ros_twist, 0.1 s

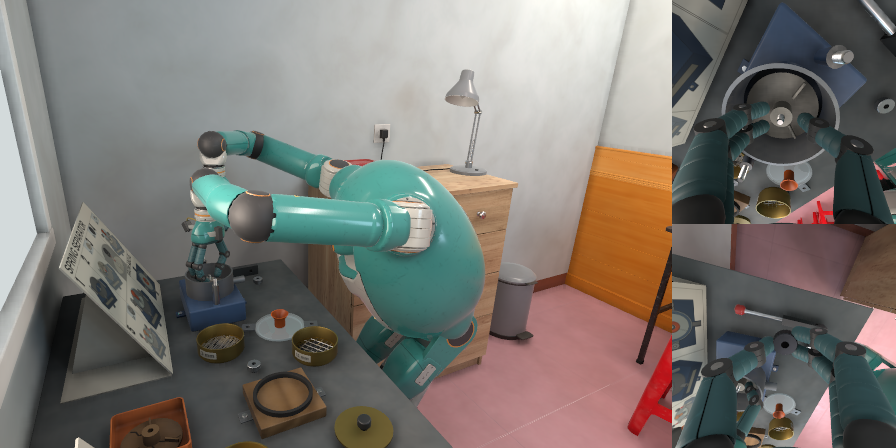R 463 -201 942, 0 -1 -100, -90 -43 0, 17, tips 0 -18 145, 12 16 146, -12 15 146. L 496 -22 876, 3 4 -100, -75 -66 -5, 30, tips 0 24 145, 12 -24 146, -12 -24 147. Base. Camera 500 985 1348, -30 -90 -33, -95 31 2

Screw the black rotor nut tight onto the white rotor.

right_twist: {linear: {x: 0.034, y: 0.149, z: 0.001}, angular: {x: 0.00, y: 0.00, z: 0.34}}
right_gripper: {position: 0.002}
right_thumb: {thumb_x: 0.000, thumb_y: 0.000, thumb_z: 0.000}
right_index: {index_x: 0.000, index_y: 0.000, index_z: 0.000}
right_middle: {middle_x: 0.000, middle_y: 0.000, middle_z: 0.000}
left_twist: {linear: {x: -0.068, y: 0.061, z: 0.124}, angular: {x: -0.06, y: 0.00, z: 0.35}}
left_gripper: {position: 0.032}
left_thumb: {thumb_x: 0.000, thumb_y: 0.000, thumb_z: 0.000}
left_index: {index_x: 0.000, index_y: 0.000, index_z: 0.000}
left_middle: {middle_x: 0.000, middle_y: 0.000, middle_z: 0.000}
cmd_vel: {linear: {x: 0.000, y: 0.000}, angular: {z: 0.00}}
